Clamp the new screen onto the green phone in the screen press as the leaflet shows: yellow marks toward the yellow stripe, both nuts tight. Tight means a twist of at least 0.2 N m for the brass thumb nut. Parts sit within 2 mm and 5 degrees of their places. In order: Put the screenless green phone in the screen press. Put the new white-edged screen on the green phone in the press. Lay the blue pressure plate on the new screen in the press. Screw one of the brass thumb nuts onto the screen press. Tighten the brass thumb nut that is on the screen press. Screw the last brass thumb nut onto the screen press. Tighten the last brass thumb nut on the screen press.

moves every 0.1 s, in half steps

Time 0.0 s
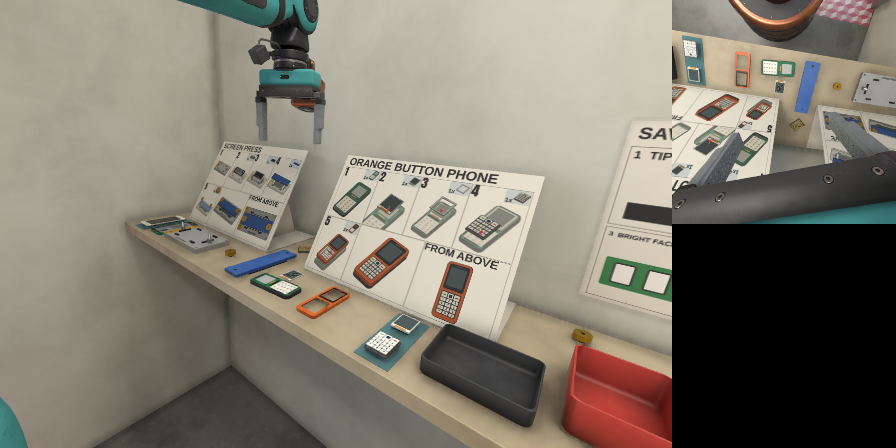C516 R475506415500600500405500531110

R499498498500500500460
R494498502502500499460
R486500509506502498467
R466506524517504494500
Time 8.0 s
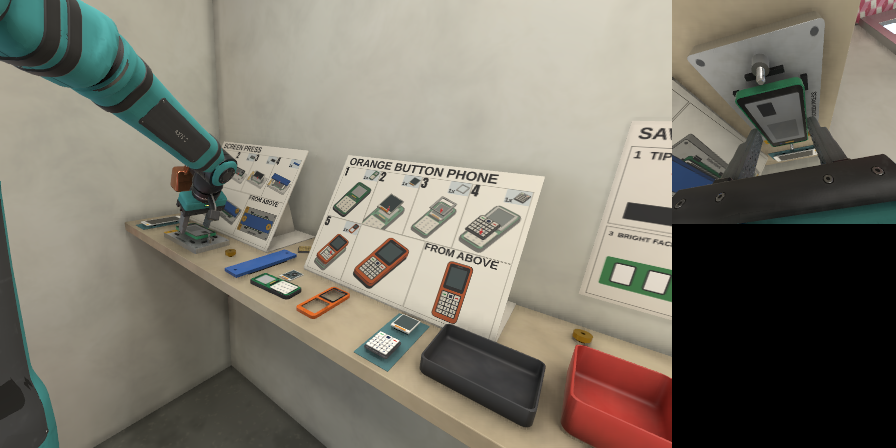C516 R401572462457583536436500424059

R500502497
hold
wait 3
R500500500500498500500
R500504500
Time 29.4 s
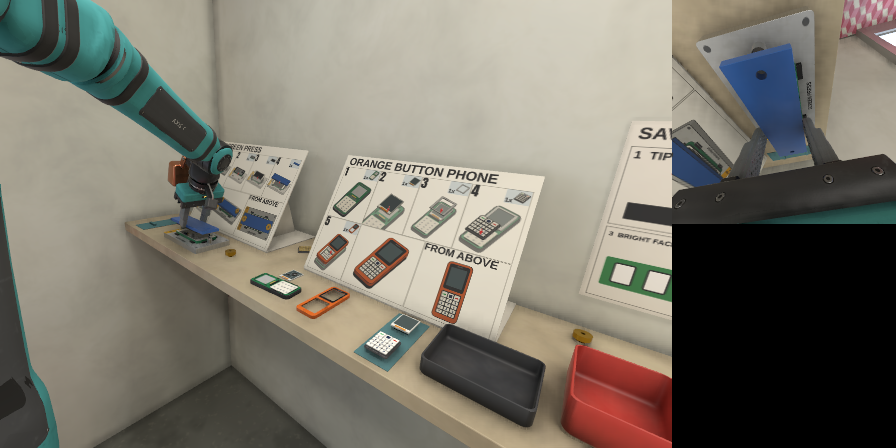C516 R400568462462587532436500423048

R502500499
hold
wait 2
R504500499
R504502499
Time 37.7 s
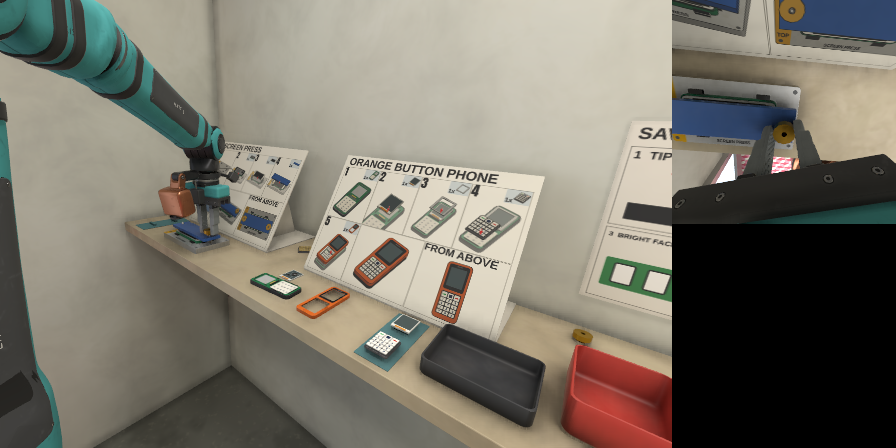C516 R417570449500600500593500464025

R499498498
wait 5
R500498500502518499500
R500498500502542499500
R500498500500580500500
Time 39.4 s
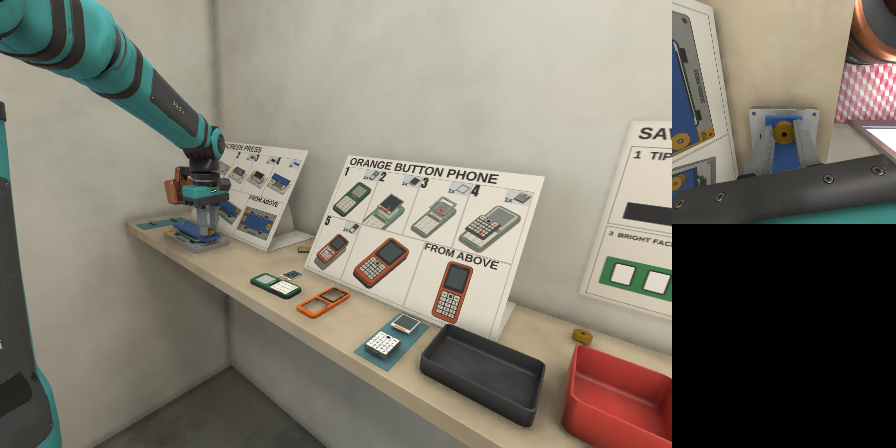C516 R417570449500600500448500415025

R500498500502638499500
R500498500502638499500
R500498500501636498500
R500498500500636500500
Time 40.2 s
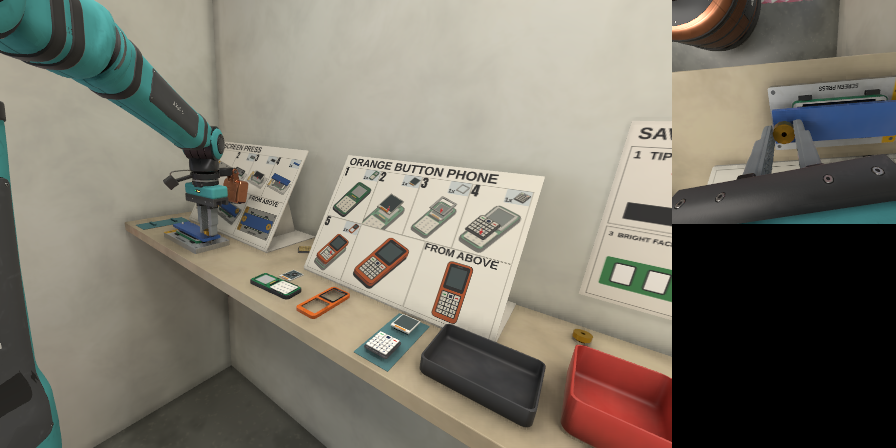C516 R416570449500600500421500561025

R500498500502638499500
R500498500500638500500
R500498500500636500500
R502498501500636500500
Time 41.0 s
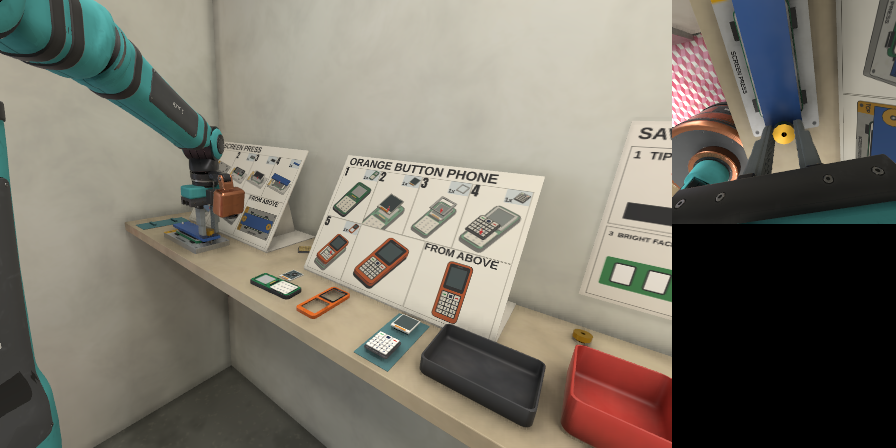C516 R416570449500600500568500573025

R502498499500618500500
R501498498500596500500
R501498498500560500500
R501498498500530500500
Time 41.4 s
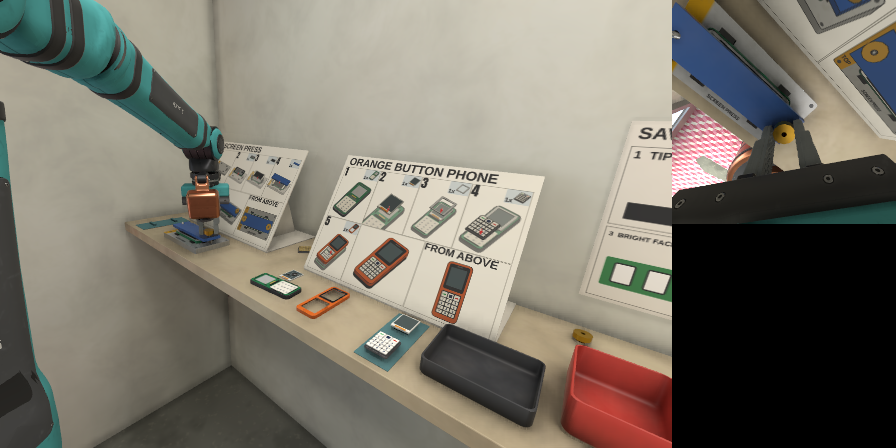C516 R417570449500600500596500528025

hold
hold
hold
R501498498500480500514
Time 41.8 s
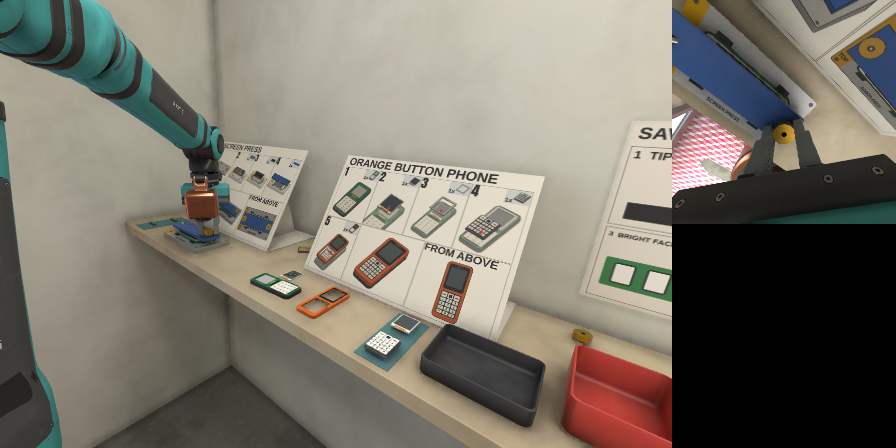C516 R417570449500600500596500526025

R501498498500456500511
R501498498500420500500
R501498498500394500500
R501498498500374500500
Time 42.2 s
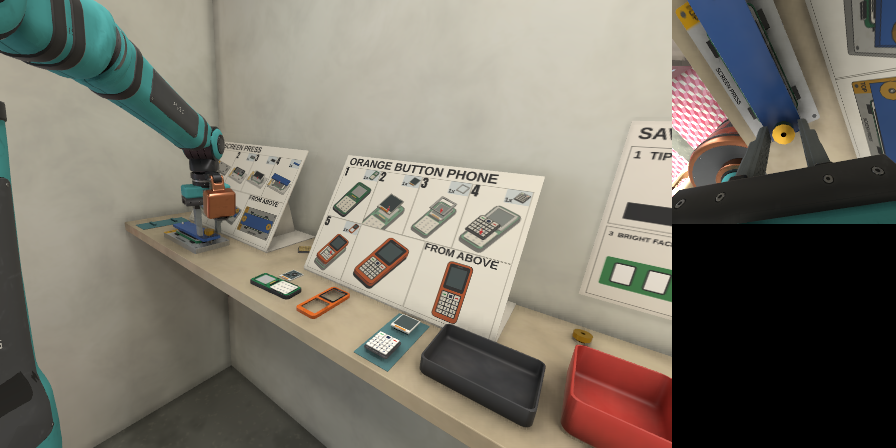C516 R417570449500600500573500569036

R501498498500368500500
R500496497500366500500
R501496497500368500500
R501498497502368499500
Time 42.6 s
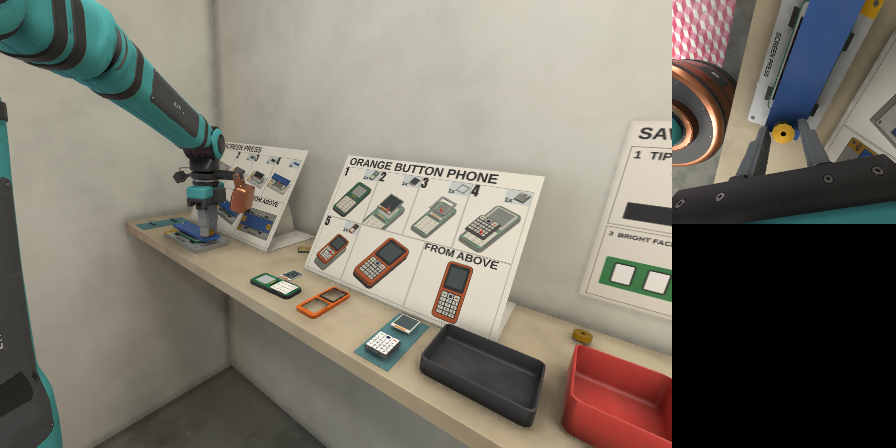C516 R417570449500600499500501600036

R502498498502368500500
R500498498502366500500
R501496498500366500500
R501498498500366500500
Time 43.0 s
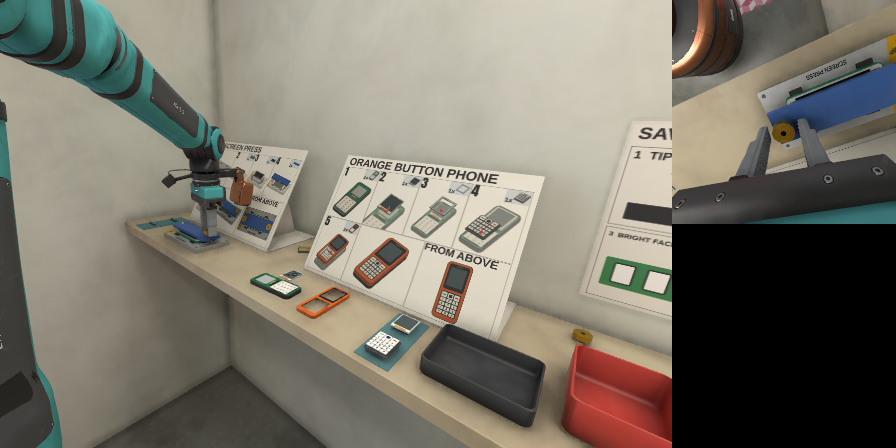C516 R417570449500600500428500569036

R500498497500368500500
R500498497500368500500
R501498497500366500500
R501498498501366502500
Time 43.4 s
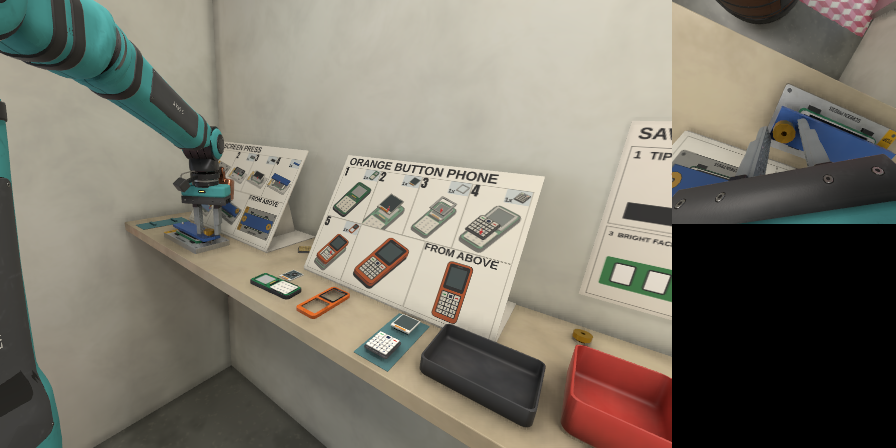C516 R417570449501600500400501495036

R500498498500366502500
R500496498500368502500
R501496498500368500500
R501498498500368500500
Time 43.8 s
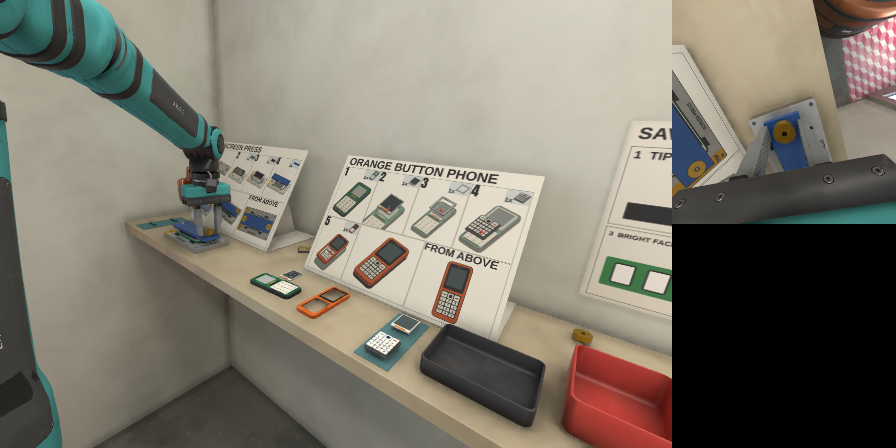C516 R417570449500600500435500424036

R501498499500366500500
R502498499500366500500
R499498498500366500500
R500498498500368500500
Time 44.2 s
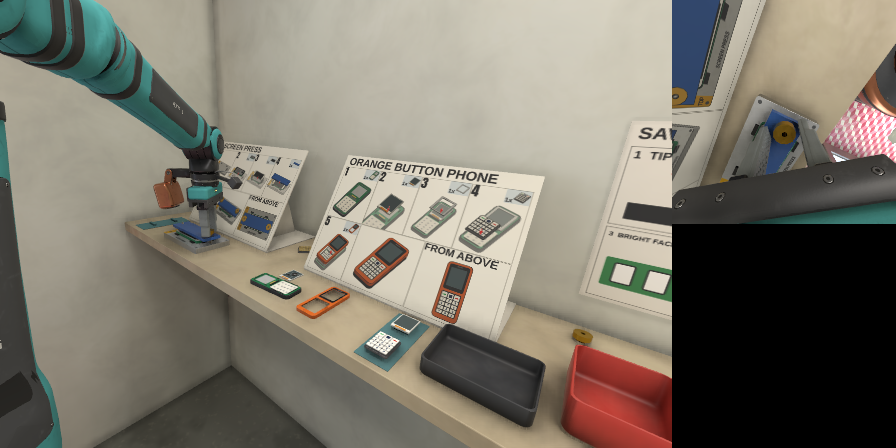C516 R417570449501600500511500401036

R500498498500368500500
R500496498500368500500
R501496498497366501500
R501496498498378499500
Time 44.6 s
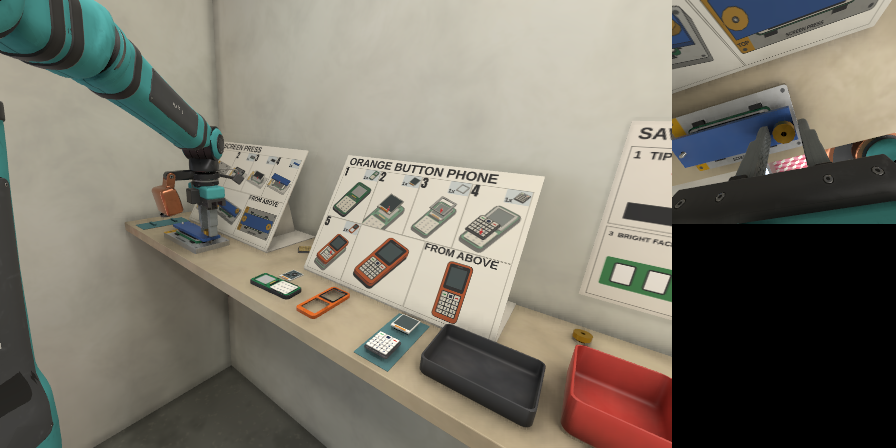C516 R417570449500600500579500439036

R501498499500400500500
R501498497500432500500
R499498498
R499498498500488500500
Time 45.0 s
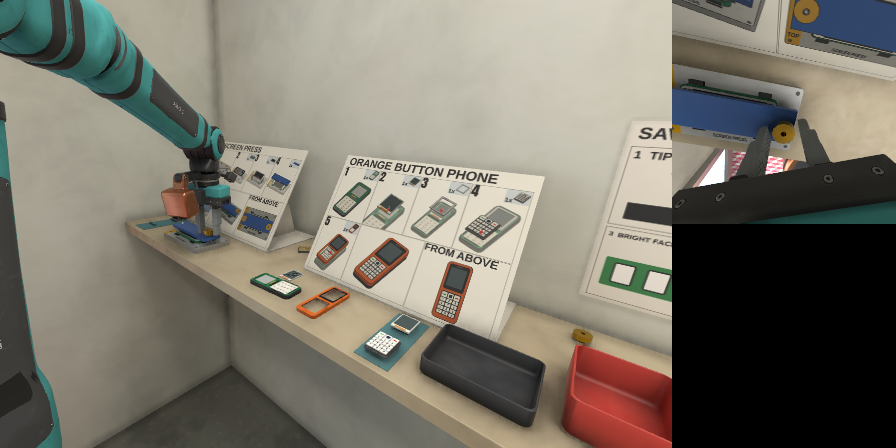C516 R417570449500600500596500474036

hold
hold
R501498498500504500485
R501498498500520500500
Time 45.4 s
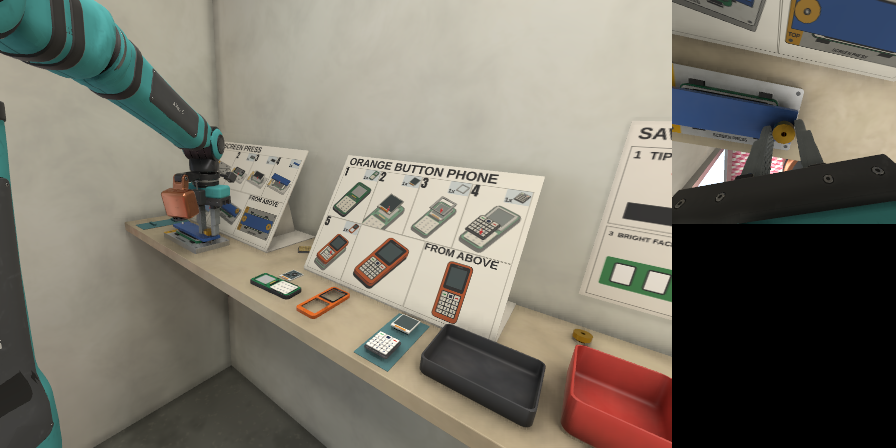C516 R417570449500600500596500473026

R502498499500542500500
R502498499500578500500
R502498499500608500500
R502498499500628500500
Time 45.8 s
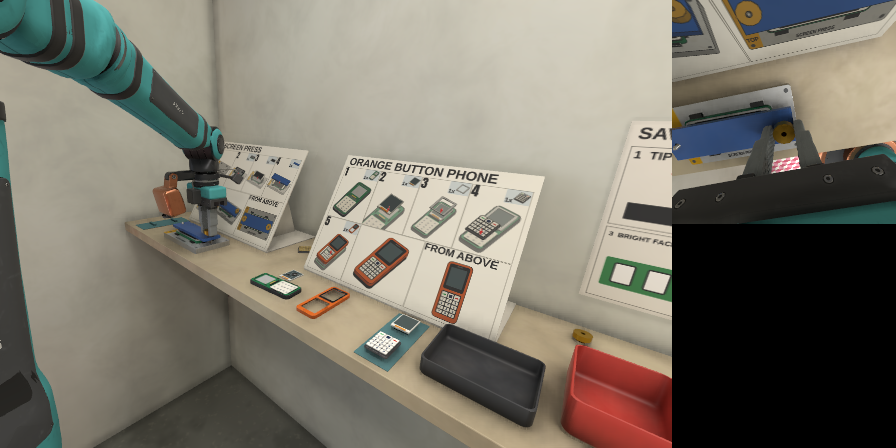C516 R417570449500600500572500431026

R502498499500634500500
R501498498500634500500
R501498498500634500500
R501498498500634500500
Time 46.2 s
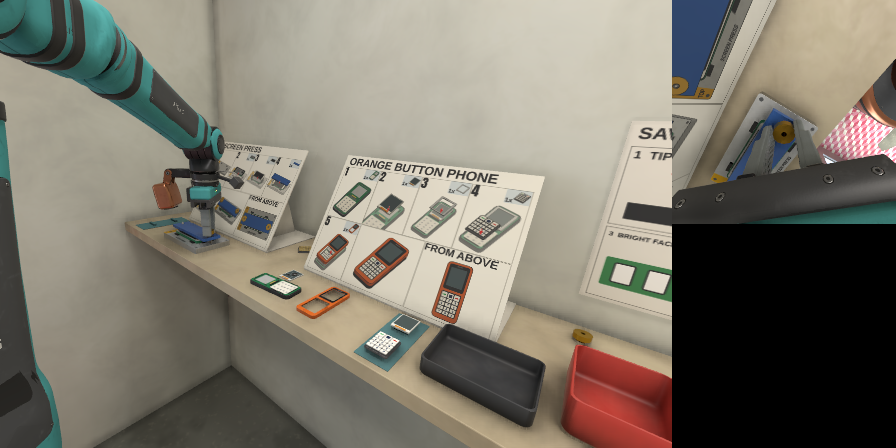C516 R417570449500600500500500400026

R500498498500634500500
R500498500500632500500
R500498500500632500500
R502498499500632500500
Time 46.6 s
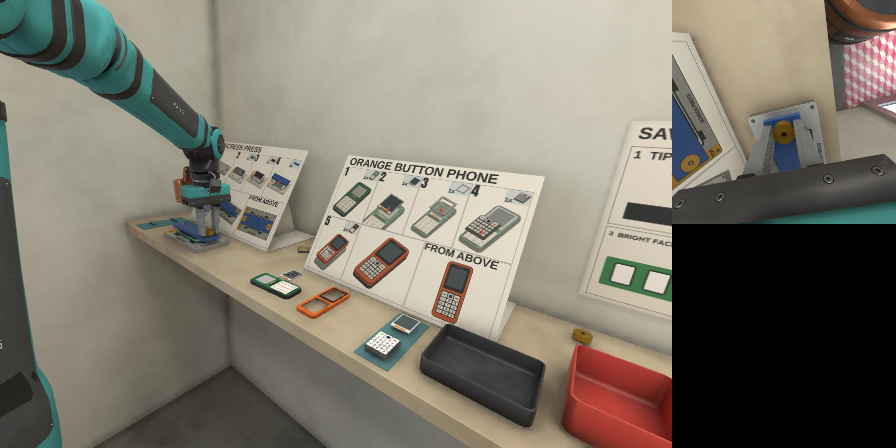C516 R417570449500600499427500431026

R502498499502634499500
R501498498501634498500
R500498500501634498500
R500498500500634500500
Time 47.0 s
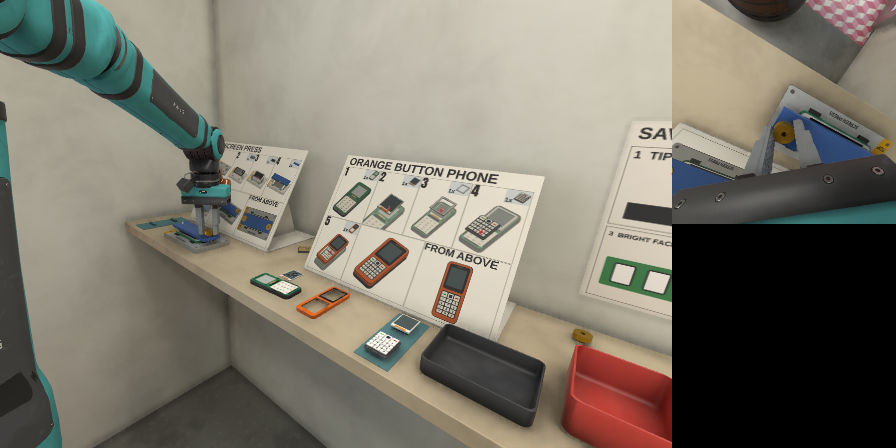C516 R417570449500600500400500506026

R502498500500634500500
R502498500502632498500
R502498499501632497500
R502498499501632497500
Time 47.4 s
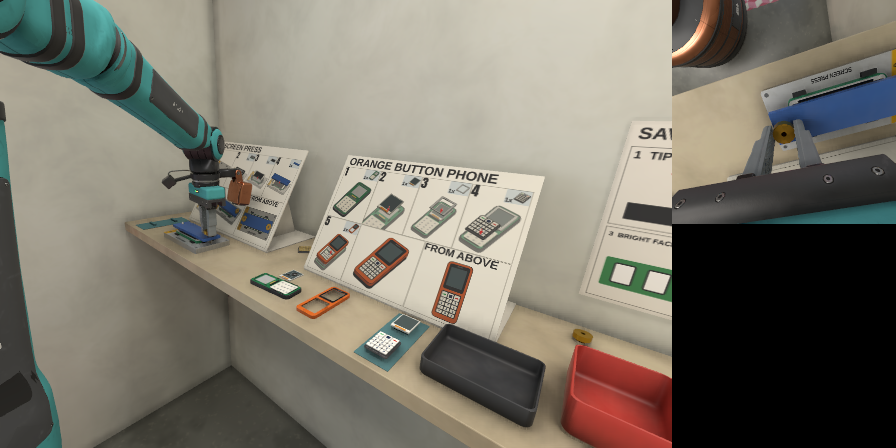C516 R417570449500600500435500576026

R501498499500634500500
R501498498500634500500
R503498499500634500500
R502498498500632500500
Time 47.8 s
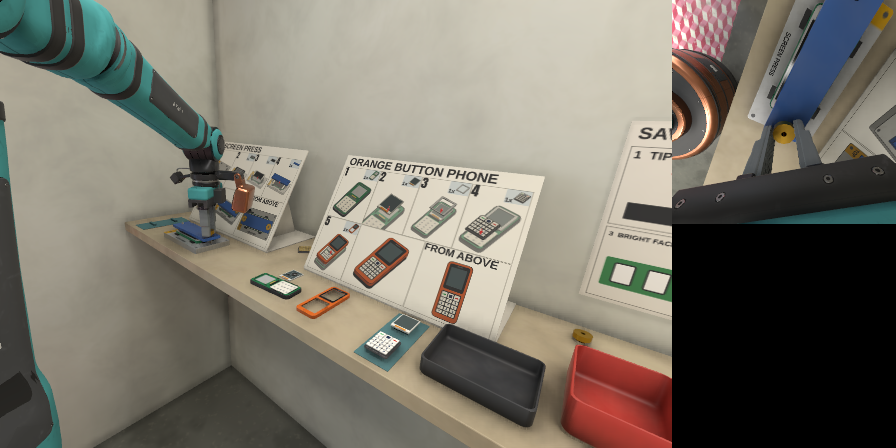C516 R417570449500600500511500599026

R502498500500632500500
R502498500500632500500
R502498499500634500500
R502498499500622500500
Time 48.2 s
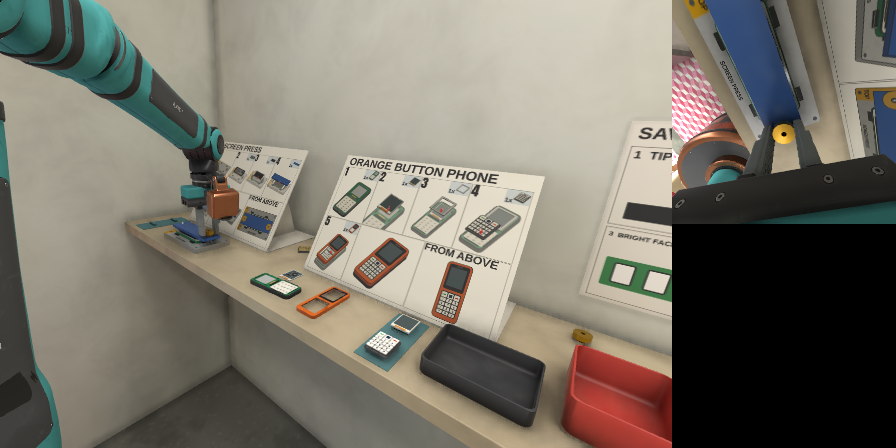C516 R417570449500600500579500561026

R501498499500602500500
R501498498500568500500
hold
R501498498500512500500
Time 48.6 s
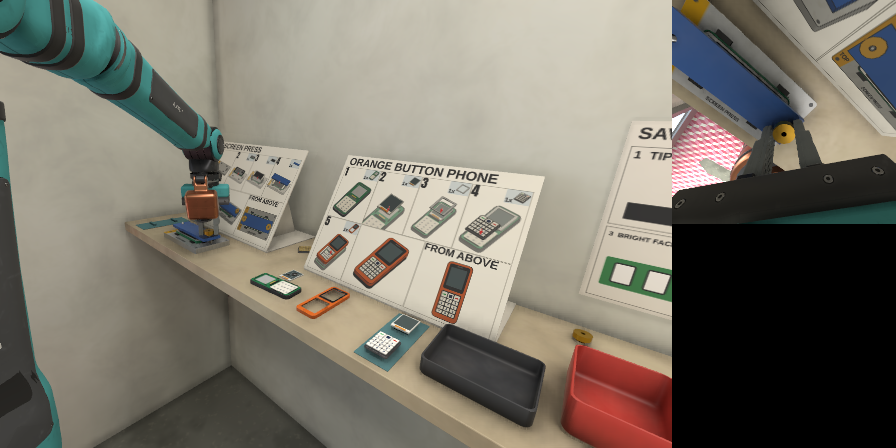C516 R417570449500600500597500526026

hold
hold
R502498499500496500515
R502498499500480500510
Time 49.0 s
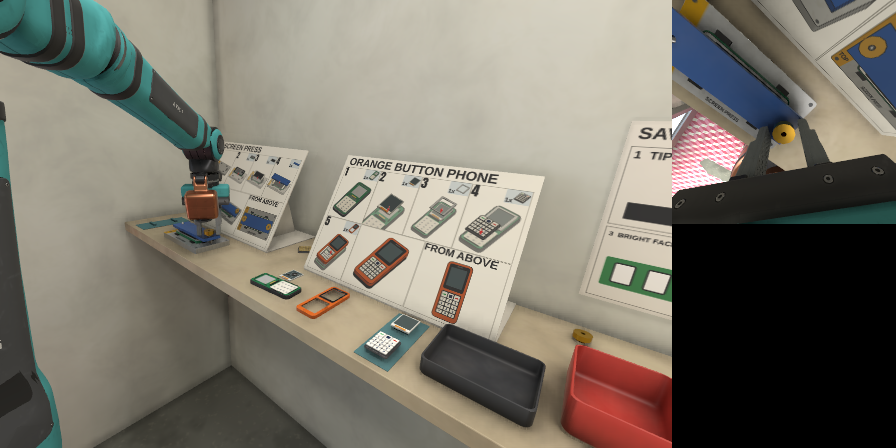C516 R417570449500600500596500527041

R501498498500456500500
R501498498500422500500
R499498497500392500500
R501498498500374500500
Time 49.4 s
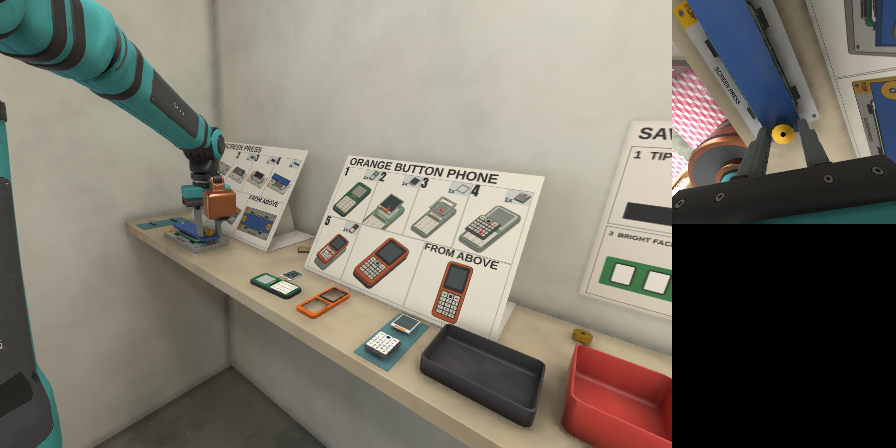C516 R417570449500600500572500569036

R500496497500368500500
R500496497500368500500
R499496498500368500500
R499498498500366500500
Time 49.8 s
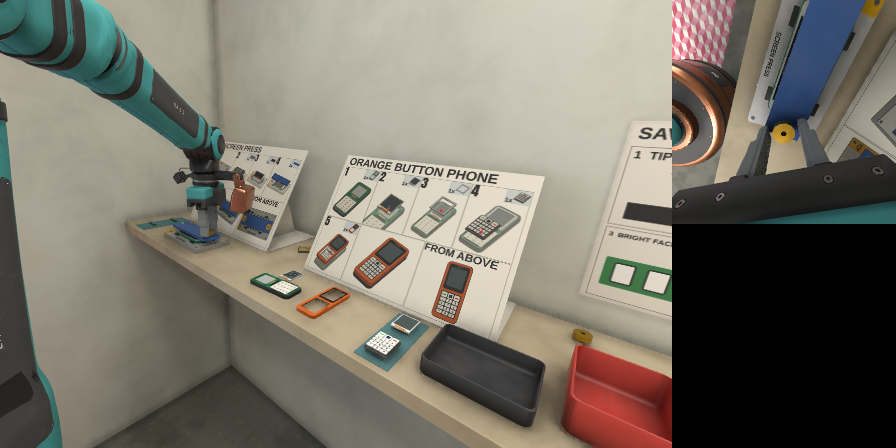C516 R417570449500600499500501600036

R500498498502366500500
R502498498502366500500
R501498498502368501500
R501498498500368500500
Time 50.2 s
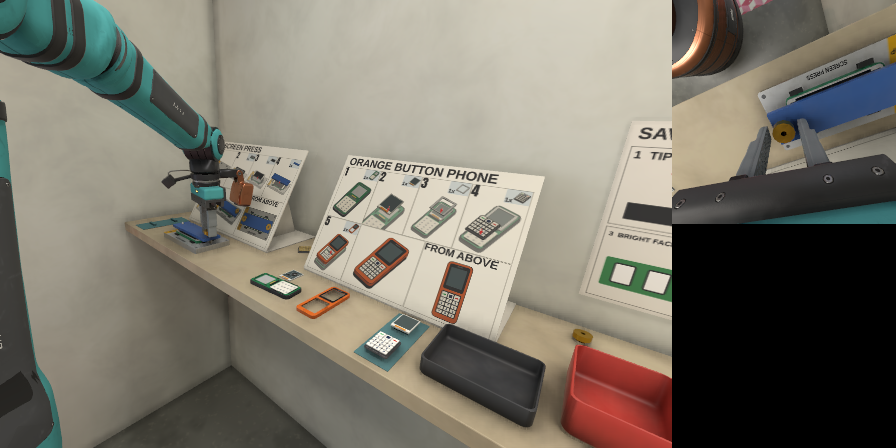C516 R417570449500600500428500569036

R501498498500368500500
R502498499500366500500
R501498497500366500500
R499498498500366500500
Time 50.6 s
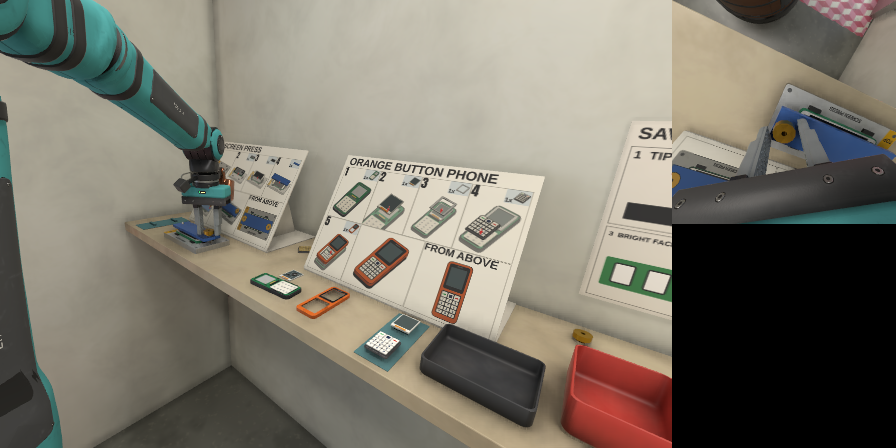C516 R417570449501600500400501495036

R500496498500368500500
R500496498500368502500
R501496498499368502500
R501498498499366502500
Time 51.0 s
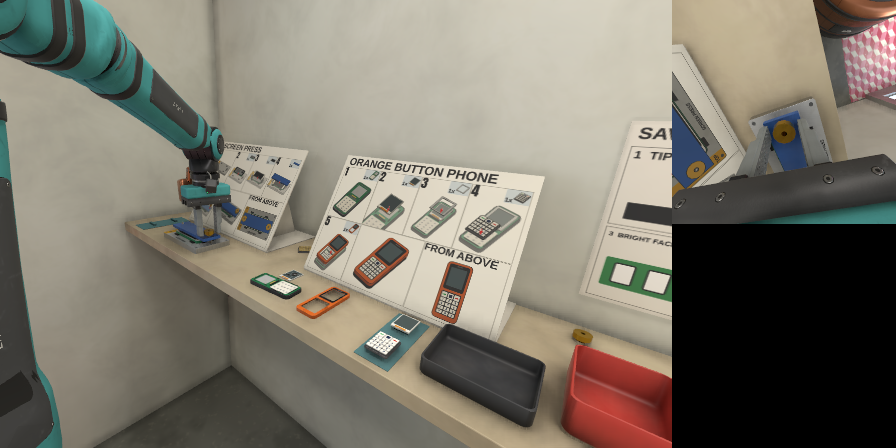C516 R417570449500600500435500424036

R501498499500366500500
R502498499500366500500
R501498497500368500500
R500498498500368500500
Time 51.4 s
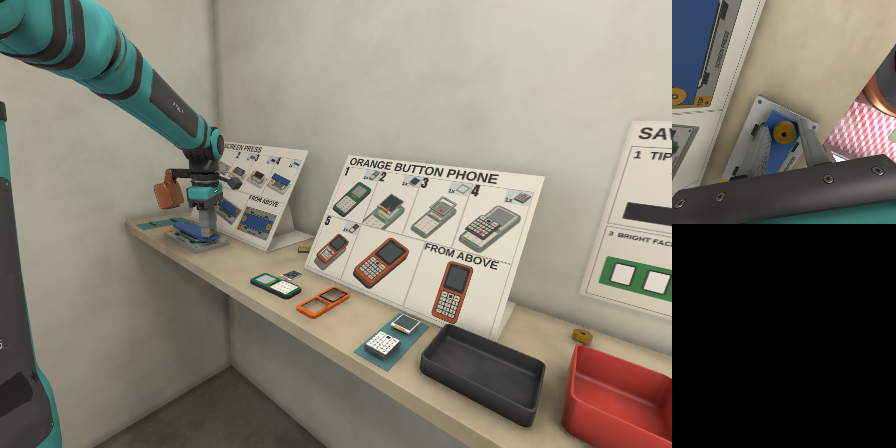C516 R417570449501600500510500401036

R500498498500368500500
R500498498500366500500
R501498498500366500500
R501496498500380500500
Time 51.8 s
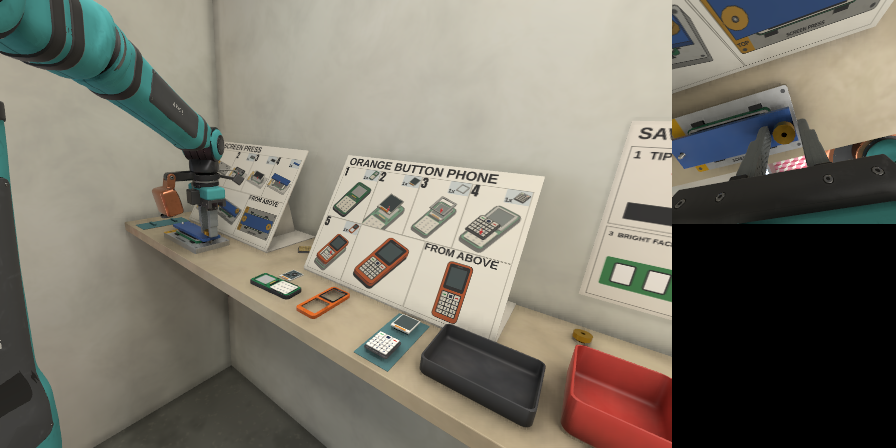C516 R417570449500600501579500439036

R500496497500400500500
R501496497499432498500
R499498498499464498500
hold
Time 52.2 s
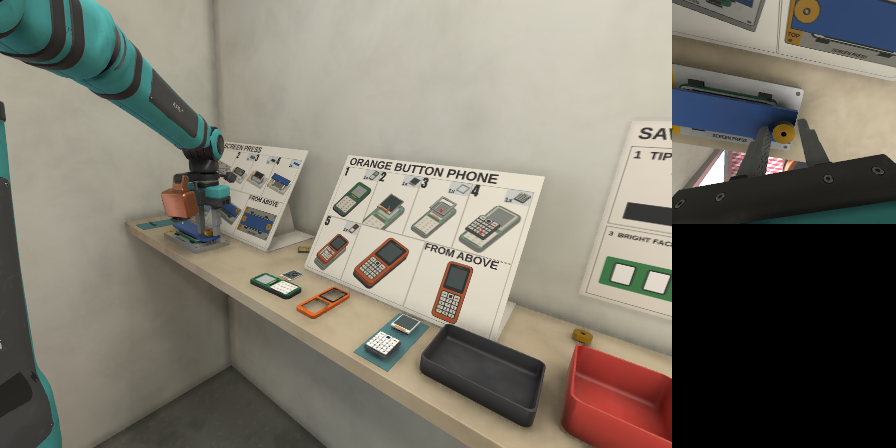C516 R417570449500600500597500474036

hold
hold
R501498498500520500485
R501498498501544502500
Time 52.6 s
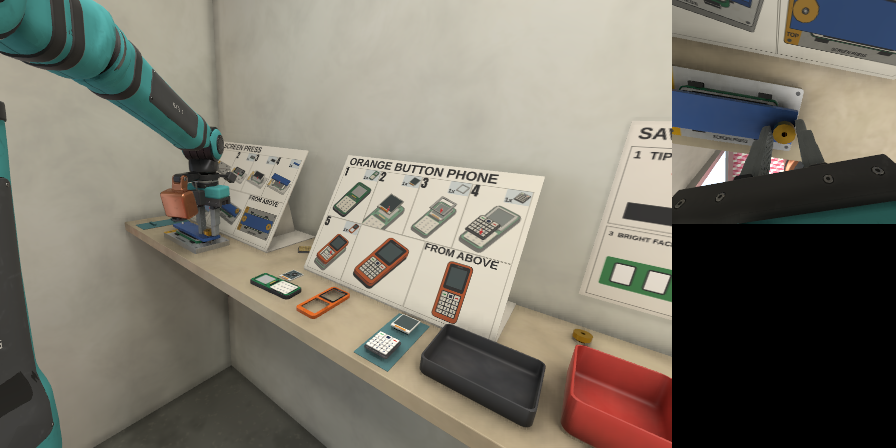C516 R417570449501600500595499469026

R501498498501580502500
R501498497500608500500
R501498497500626500500
R500498497500632500500
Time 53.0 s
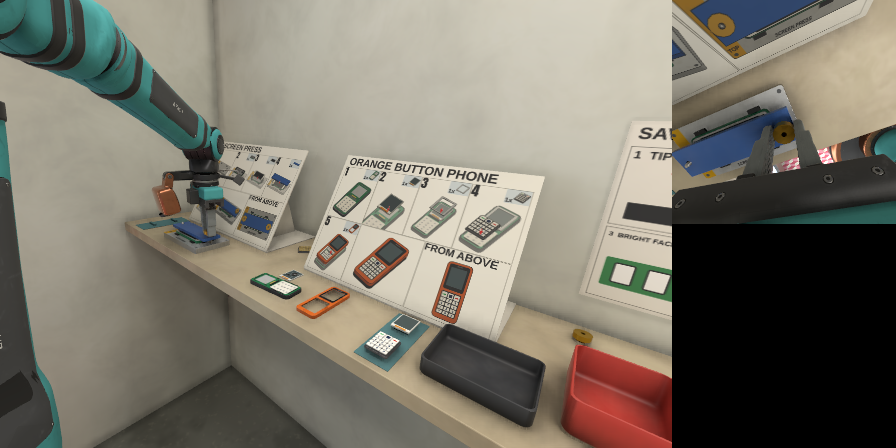C516 R417570449500600500557500418026

R501498498500634500500
R501498498500634500500
R501498498502634501500
R500498500502632500500
